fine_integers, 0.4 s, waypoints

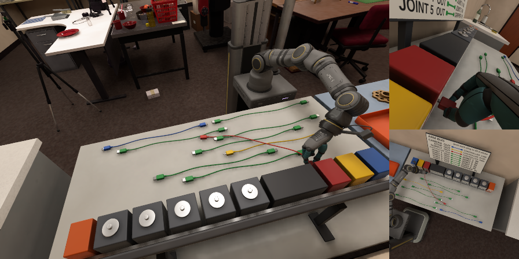R 666 -131 55, 34 -2 -94, -8 -100 -1, 3, tips 11 29 104, 13 52 105, 6 37 53. Base. Camera 918 -545 611, -68 9 -72, 22 97 -9
66647,-13133,5462,30827,-1175,5497,258,1064,2938,10366,1297,5186,10462,565,3728,5305,0,0,0

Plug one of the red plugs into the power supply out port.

67848,-12685,5326,30820,-1165,5560,0,1870,6061,8617,2008,2011,8580,556,3731,5384,11,20,2
